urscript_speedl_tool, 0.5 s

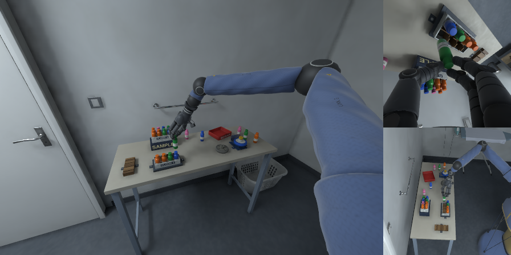R -109 409 719, -46 88 8, -60 -25 -76, 9, tips 0 -17 176, 15 19 179, -15 9 176. Base. Head -19 26. Camera 599, 0 44 90, 100 0 0

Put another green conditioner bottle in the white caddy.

speedl(in_tool([0.013, 0.010, 0.025, -0.02, 0.00, -0.03]), a=5)
rq_move(255)
set_thumb([0.000, 0.000, 0.000])
set_index([0.000, 0.000, 0.000])
set_middle([0.000, 0.000, 0.000])
set_base([0.000, 0.000, 0.000])
set_head([0.00, 0.00])
